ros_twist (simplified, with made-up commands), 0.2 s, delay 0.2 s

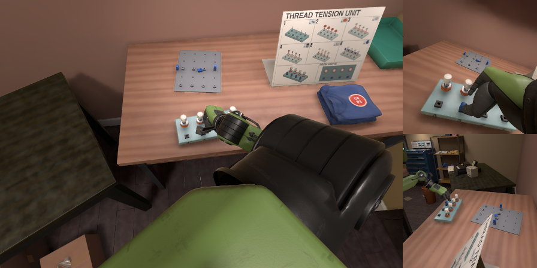R 363 -279 80, 22 18 -96, 77 -64 6, 14, tips 15 26 124, 15 68 125, 7 43 74, -10 40 66. Base. Head -40 62. Camera 99 -42 680, 36 -30 -88, -64 -77 0

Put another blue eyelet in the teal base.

twist: {linear: {x: 0.048, y: -0.126, z: 0.027}, angular: {x: -0.13, y: 0.20, z: -0.65}}
gripper: {position: 0.014}
thumb: {thumb_x: 0.000, thumb_y: 0.000, thumb_z: 0.000}
index: {index_x: 0.000, index_y: 0.000, index_z: 0.000}
middle: {middle_x: 0.000, middle_y: 0.000, middle_z: 0.000}
ring: {ring_x: 0.000, ring_y: 0.000, ring_z: 0.000}
cmd_vel: {linear: {x: 0.000, y: 0.000}, angular: {z: 0.00}}
head: {pan: 0.00, tilt: 0.00}
